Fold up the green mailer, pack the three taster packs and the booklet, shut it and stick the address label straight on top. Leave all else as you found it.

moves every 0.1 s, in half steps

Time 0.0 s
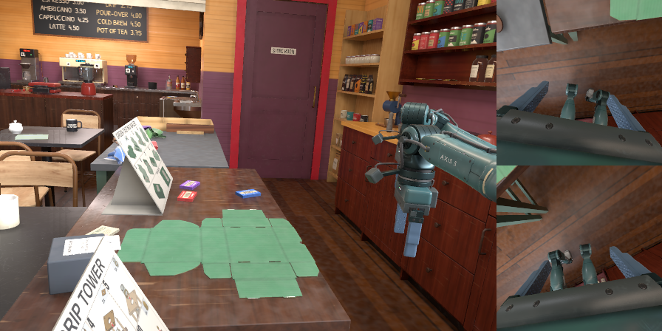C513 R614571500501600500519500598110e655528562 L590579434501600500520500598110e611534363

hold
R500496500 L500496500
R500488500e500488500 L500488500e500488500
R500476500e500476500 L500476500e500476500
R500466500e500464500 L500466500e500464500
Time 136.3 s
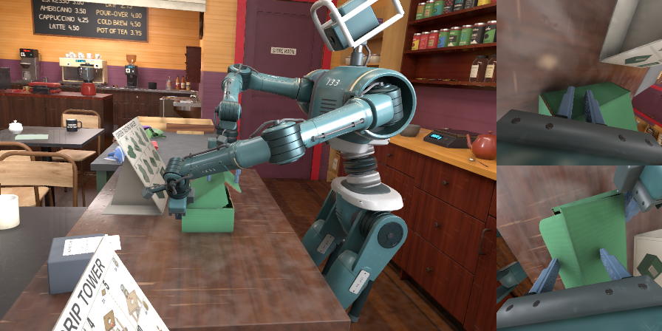C513 R487580531493600499401493487076e491500604 L455604520492577563490436576020e524533456

R481518499496500524500
R477520498499500519500
R470516497
R466512496
R473510499500502502500
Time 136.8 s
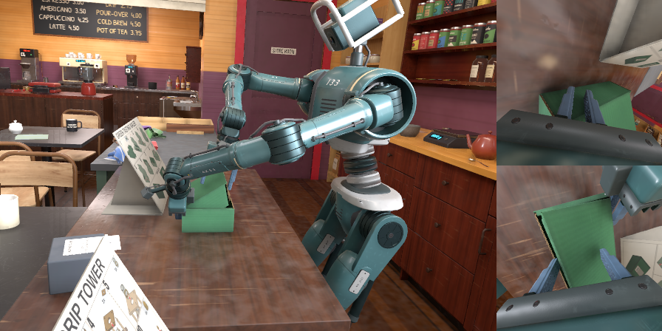C513 R481584530480598497403480487076e491501602 L455604519492577563490436576020e524533456

R487510499
R498516500
R500524502e500504492
R502528501e500510490
R502526501500500502497e499512496
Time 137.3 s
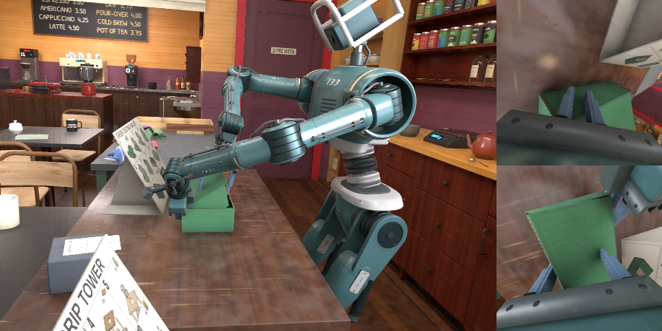C513 R481588530479598497403479487076e491502601 L455604519492577563490436576020e524533456

R502526501500500500508
hold
hold
hold
hold
hold
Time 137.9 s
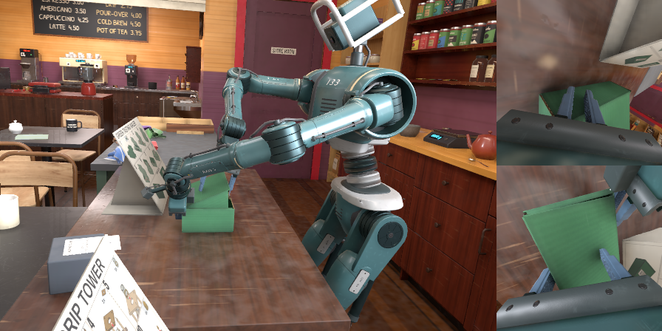C513 R481590530477597497404477487075e491503600 L455604519492577563490436576020e524533456

R512502505502496485535 L493472463500500500510
R523496509504494476500 L488442427
R529500509503496479500 L494420409
R529508507502498485500 L508418418499502502500e526452446
R522516507 L509434428487510507500e521448460
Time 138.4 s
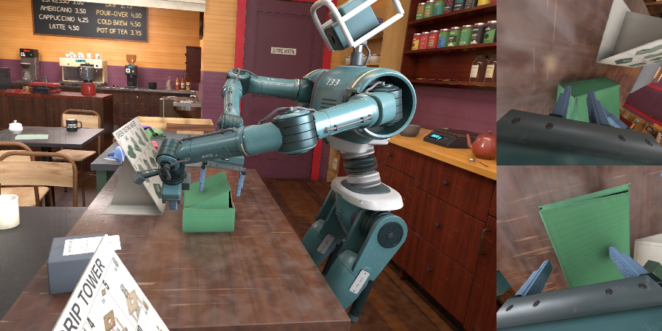C513 R486590532489599498402489484110e491504603 L455587501491578562492437577030e528525446

R516522504 L505458439474518513500e516450473
R509526504501500498500 L501478448464524519500
R507526502502500500500 L498488451456528523500
R505524503 L497490453453530526500
R502524501 L497492453451530527500
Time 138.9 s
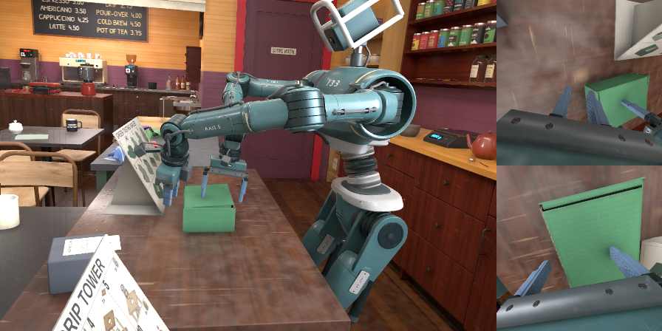C513 R487595532488599498402488484110e490507602 L455582487485593533523471593030e531513441

L497492453451530527500
R500502502 L497492453453530526500e512456491
R498468507 L497492453453530526500e512462491
R492434510499500496500 L497492453453530526500e514466490
R483420521499500496500 L499492455453528526500e514474490
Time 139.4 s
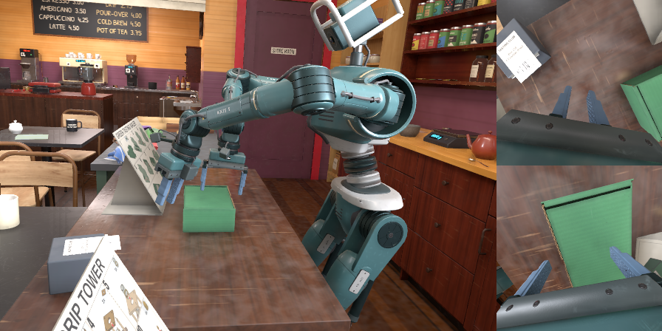C513 R486586534490599498402490484110e491504604 L454580474464593499550520584030e534503439

R474424535500500494500 L497492455453530526500
R469430541502500493500 L497492455453530526500
R468434539502502493500e508466541 L497492453453530526500
R481458523 L497492453453530526500e523514478
R494486508 L499492453453530526500e528532472
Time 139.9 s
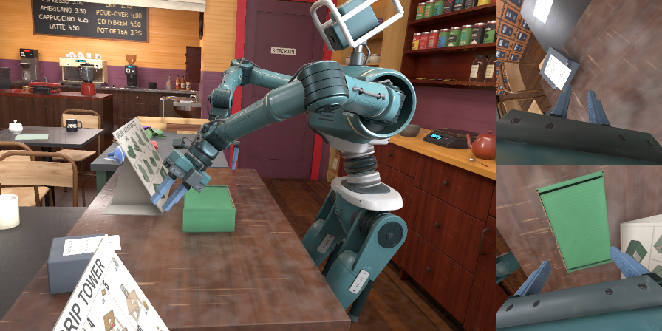C513 R480571542494600499401494484110e492495615 L453578462439575475559564549030e539501434

L499492453453528526500e535538468
L496490458457526525500
L498494474471518517500
hold
hold
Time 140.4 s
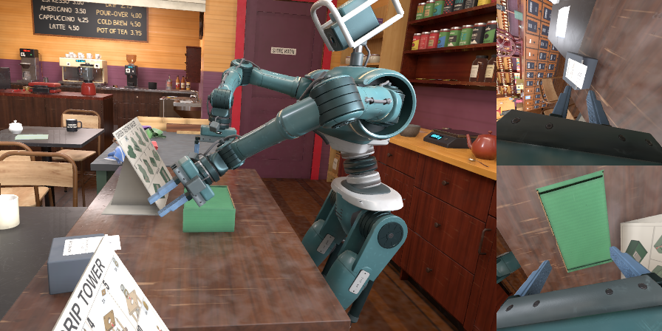C513 R480571542494600499401494484110e492495615 L453576455424557470553582521030e545507429

hold
L479532489491498521500
L457564478482498542500
L449578476479500548500
L449566478481500546500
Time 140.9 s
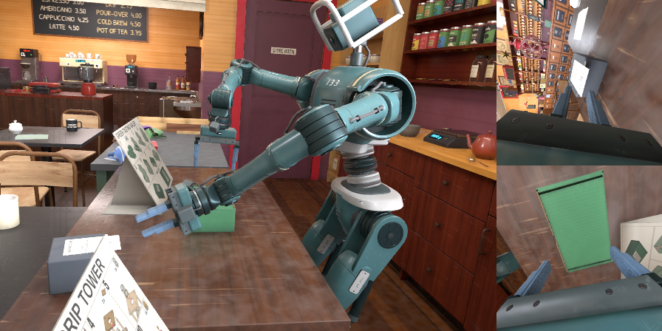C513 R479571542494600499401494484110e492495615 L444589451412530464528595511030e540521434

L452548481486500534500e465574550
L450528482491500523500e472546544
L454510483e477524532
L466504486499500502500
L479498491
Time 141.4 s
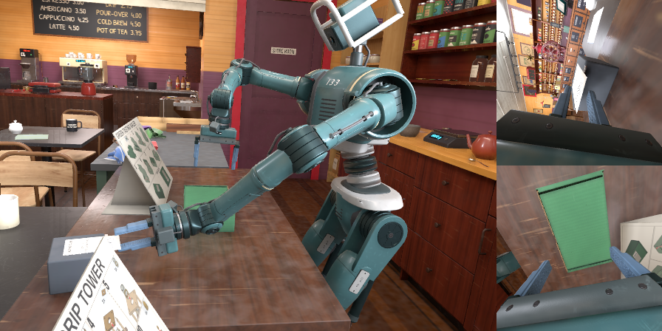C513 R479571542494600499401494484110e492495615 L433594446409515462514599506030e533533444

L493500496
L498500499
hold
hold
hold
R491500506497520497460 L500502500500500500470
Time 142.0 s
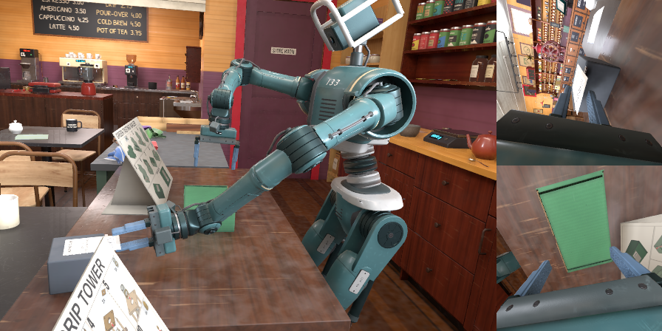C513 R479571542494600499401494484110e492495615 L432594446409516462514599506030e533533444

R485500514497542495460 L500496500
R482500517495552495460 L503474503
R482500517495552495500e502500518 L507450504
R481500515495552495500e503496512 L517432510
R481500515497552495460 L527426524500504500500
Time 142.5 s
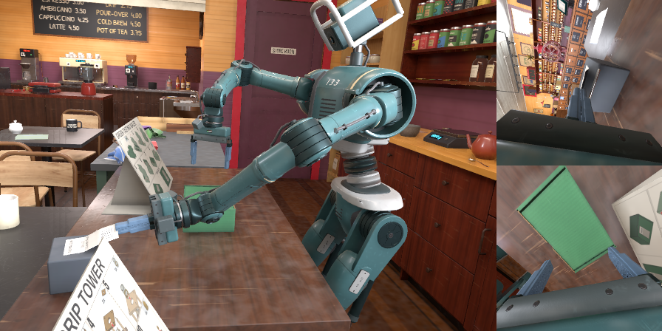C513 R475572546499600497404500528100e493496619 L434585447409516462515599506000e535528440

R483500515497552495460 L540446554500510500500e520464472
R483500516495552495460 L549472581500512500500e509478487
R481500515495552495460 L552486594500512500500e501492498
R479500516495552495460 L555486596499510502500e497500503
R481500515495550495466 L556486593499510502500e492504508
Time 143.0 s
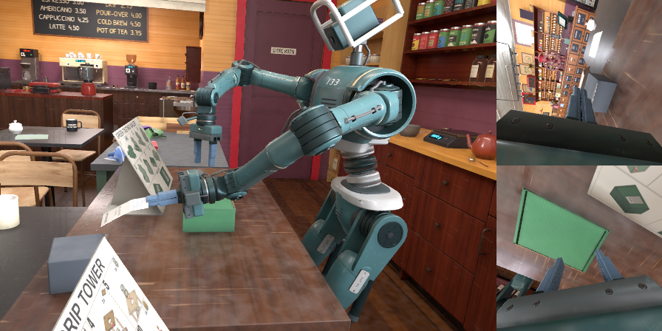C513 R470571550502600493429506570055e494496623 L447575467406516471515599505000e537522436

R481500515497550495500 L556488593500508500500e488506511
R481500515497552495500 L555488596500506500500e480510519
R481500515495552495500 L554490594500506500500e476516527
R481500515495552495500 L554494594500506500500e471520534
R481500513495548495500 L555494596500506500500e467524543
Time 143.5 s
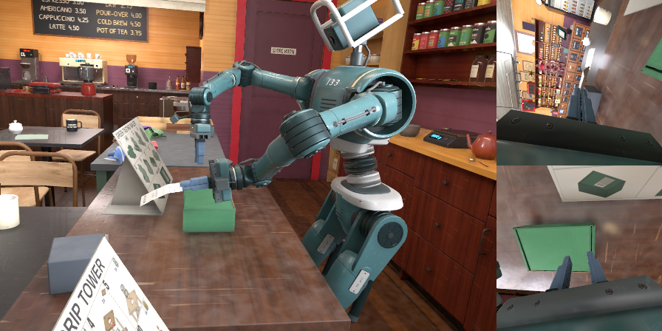C513 R465571554502599488471513595030e495497627 L463572492404516477515599503000e532525442

R488500509497530497500 L553498596500506500500e466530552
L553502596e464536561
L550508595500504502500e464540569
L548510595500504500500e469544576
L547514596500504500500e482558575
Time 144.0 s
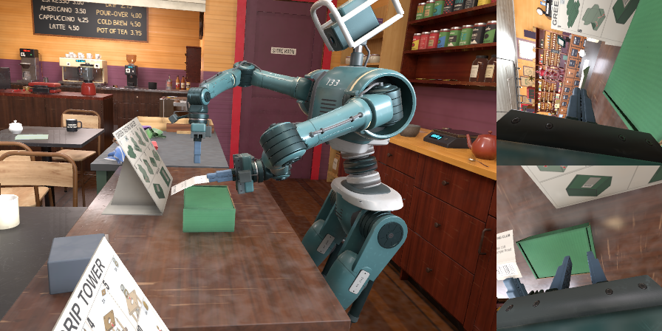C513 R463571556502599486484514598030e495497628 L477573518403516482516599503000e523535459

L542518593500504500500e503578569
L527520584e515582560
L510518574e520570555
L496516567e523560550
L490512558e515542546
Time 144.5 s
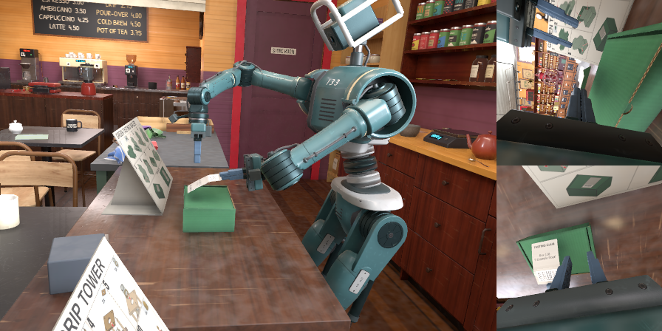C513 R463571555502599486484514598030e495497628 L483578540403516483516599503000e527554476

L492508535
L495502514
L499500502500502500500
hold
hold
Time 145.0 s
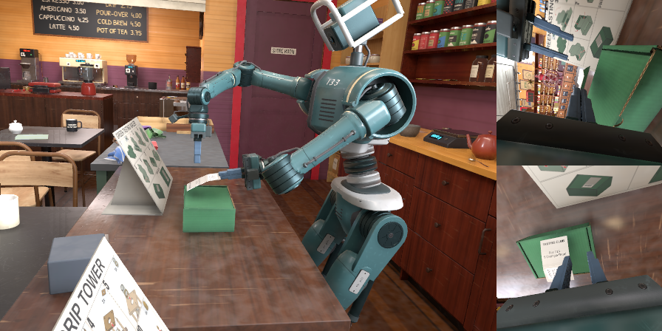C513 R463571555502599486484514598030e495497628 L482579544403516484515599502000e527557480

R504510474507500502500 L504514501e514518499
R508520449513500503500 L509528502e529534499
R509524436515500502500 L513534501e535540500
R508524440513500503500 L511532503e533536500
R508532451511500503500 L511534503
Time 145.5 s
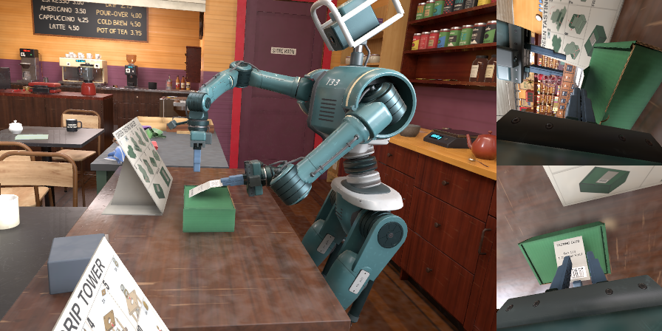C513 R465576544501600496483504599030e492497613 L484585545403516484516599503000e534564480

R507540461509500502500 L511530503
R503552479504500501500 L507518502
R500560494
R500554500
R500540500
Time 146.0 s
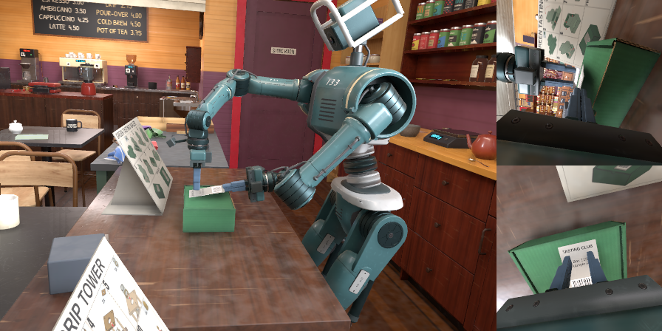C513 R466590538500600500484500599030e490505604 L486589546403516484515599502000e536566480

R500528500
R500522500e500504494 L500500500
R498512500e501498496
Re500504498
hold
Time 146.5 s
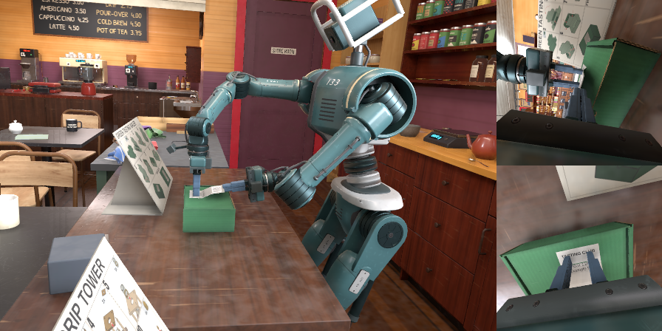C513 R466594538500600499483501599029e490507603 L486589546403516484515599503000e536566480

hold
L500502500500500500514
L500500500
L500500500
hold
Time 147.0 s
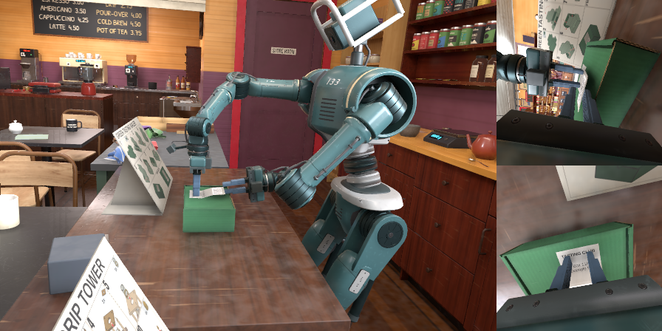C513 R466594538500600499483501599029e490507603 L486589546403516484515599503014e536566480

L502500501
L524500504e521522501
R500504500 L545498505e543538498
R502492501 L553496491e550538485
R511480503 L544494469e550528467
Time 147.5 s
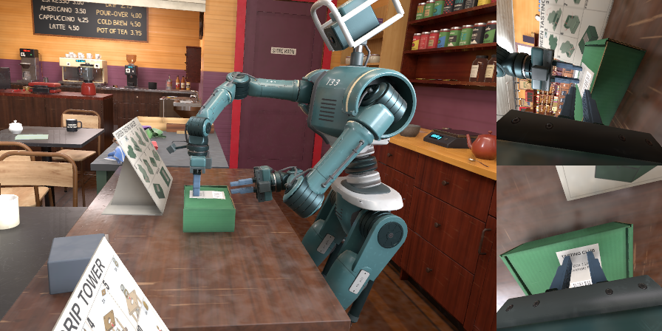C513 R466593538500600499483501599030e490507603 L494589545403516484516599503014e543572479

R532478506 L534494440e563522437
R553488507 L526492421e563508420
R545508507 L515496443e537498443
R524522504 L505498478
R509526504 L498500499
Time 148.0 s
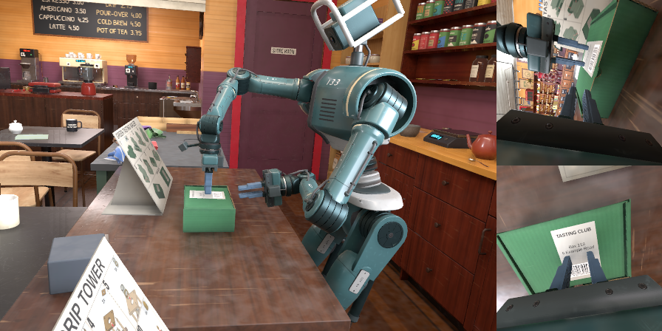C513 R475593540500600500483500599030e491504607 L499587532403516484516599503014e554574465

R502520501
R500510500 L500500500
R500508500
R504494501
R513480501
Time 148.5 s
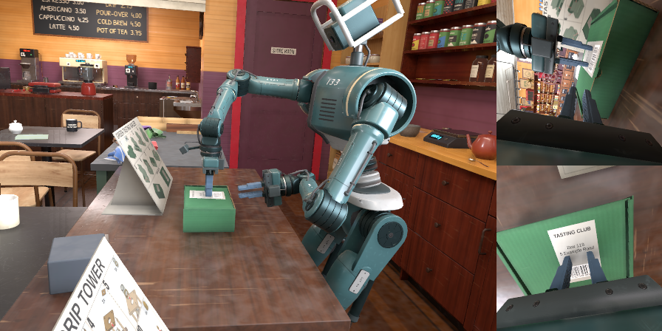C513 R476594540500600499484501599030e490505607 L499587532403516484516599503014e554574466

R534478504e503472503
R551488508e502478510
R543508508e501492504
R524522504e500504498
R509526502e499512494
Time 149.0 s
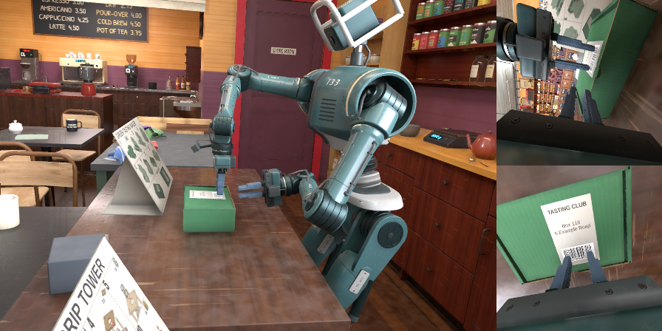C513 R485593541500600500484500599030e491501608 L499587532403516484515599503014e554575466

R502520501e499512494
Re499508496
R500512502
hold
hold
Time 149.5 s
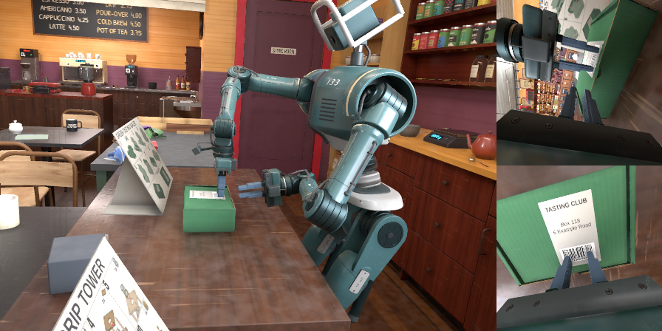C513 R486594541499600499484501599029e491502608 L499587532403516484515599503014e554574466

hold
hold
L498502499
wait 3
R500494500502500500531 L503498464500500500540
R500472500500500500500 L511498427500500500540
R498440500 L515496412500500500540
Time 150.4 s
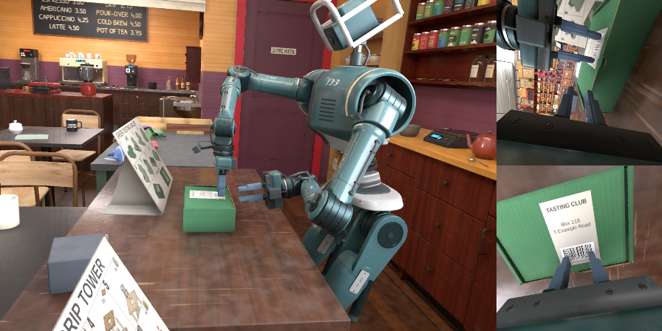C513 R485592541499600499484501599038e491501609 L500587524403516483516599503026e556572458

R499422511498500500500 L516496416500500500533e529458419
R496430532496500501500 L514496416e528452423
R489446556494500501500 L514498414
R487456573492500502500 L514496414
R487460580490498502500 L514496422
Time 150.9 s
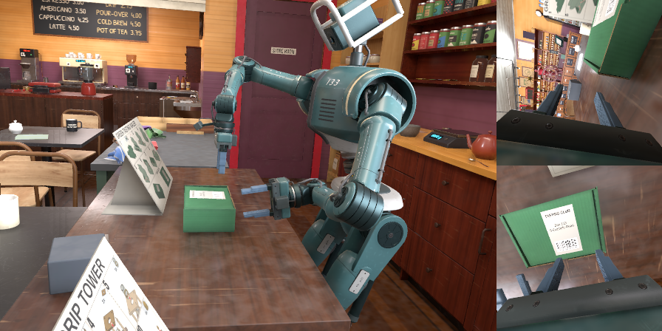C513 R483575552498600494483505598060e495492625 L503586501403516484516599503059e566559437

R487462580490498502500e539484598 L509498452
R487464580490500502500 L504500483
R485464580491500504500
R486466576493500504500
R493478547
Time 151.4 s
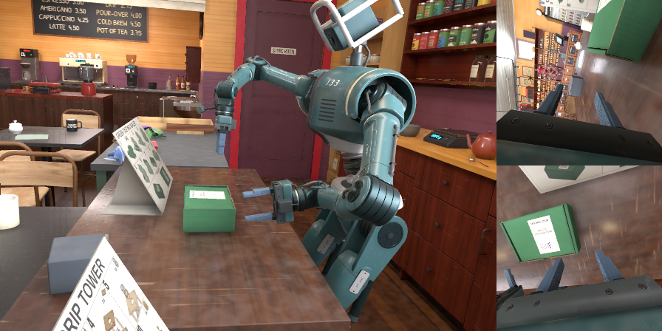C513 R479565574494599485482513597060e508491651 L505586495403516484516599503059e570555432

R498494515
hold
R500502498500500500500
hold
R500500500
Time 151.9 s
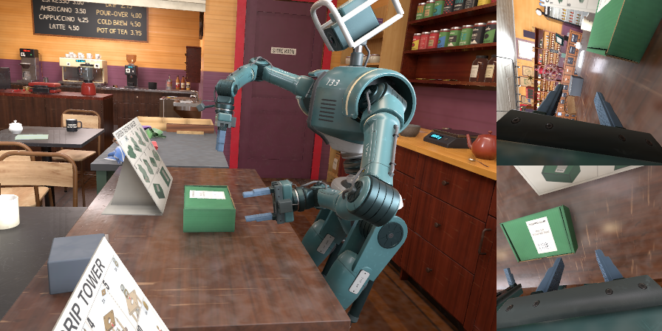C513 R479564576493599485482514597060e509491653 L505586495403516483516599503059e570555432

hold
hold
R498498500
hold
hold
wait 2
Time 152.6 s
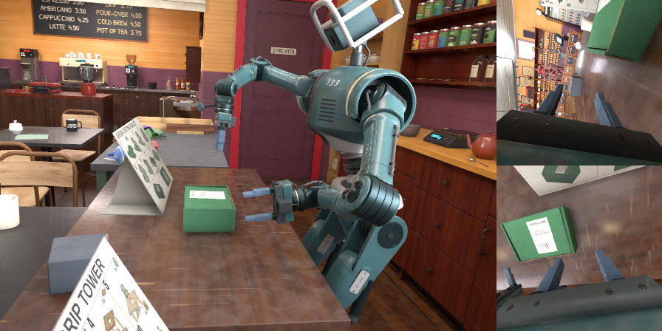C513 R479564576493599485482514597060e509491653 L505586495403516483516599503059e570555432

hold
hold
hold
hold
hold
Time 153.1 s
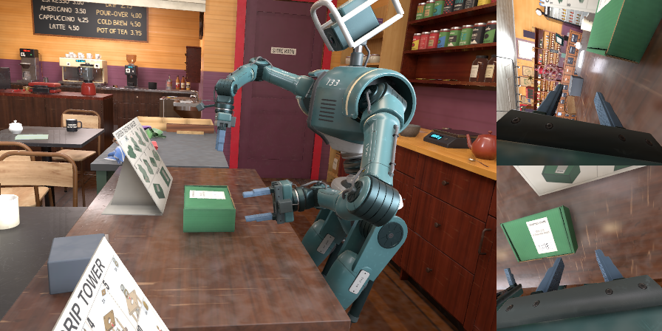C513 R479564576493599485482514597060e509491653 L505586495403516483516599503059e570555432

done
